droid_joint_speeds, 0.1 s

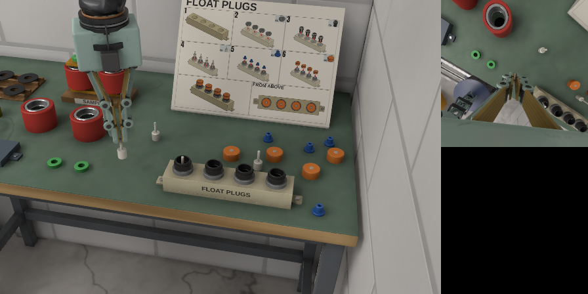R joints 17 38 110 0 32 -42, 723 -215 100, 0 0 -100, 43 -90 0, 4. Torso joints 163. Base. Camera -65 -571 661, 80 14 -58, 18 -98 2

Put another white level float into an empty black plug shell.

[0.24, -0.10, -0.14, 0.00, 0.23, -0.23, 1.00, 0.000, 0.000, 0.000, 0.00]
